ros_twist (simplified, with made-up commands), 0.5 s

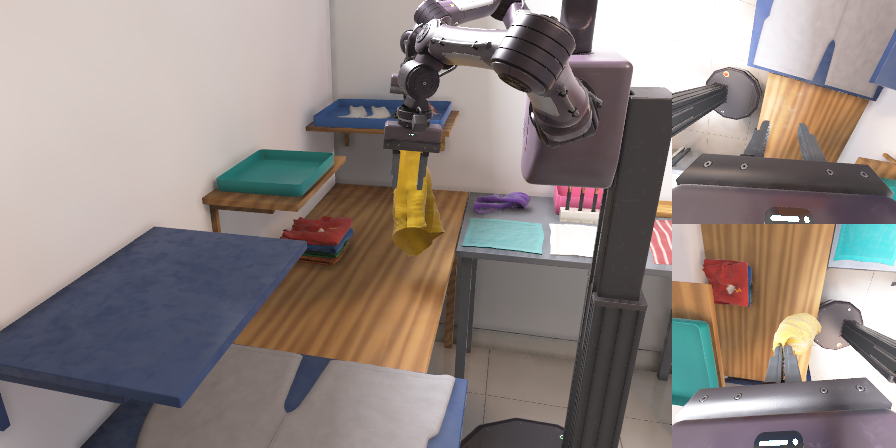R 447 -199 1267, 10 2 -99, -98 -17 -10, 2. L 361 265 1243, 8 1 -100, 98 18 8, 40. Base. Camera 167 1373 1624, 28 -88 -39, -96 -29 -3

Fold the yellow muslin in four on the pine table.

right_twist: {linear: {x: -0.003, y: 0.006, z: 0.002}, angular: {x: 0.00, y: 0.00, z: 0.00}}
right_gripper: {position: 0.000}
left_twist: {linear: {x: -0.003, y: 0.005, z: -0.001}, angular: {x: 0.00, y: 0.00, z: 0.00}}
left_gripper: {position: 0.040}
cmd_vel: {linear: {x: 0.002, y: -0.001}, angular: {z: 0.000}}
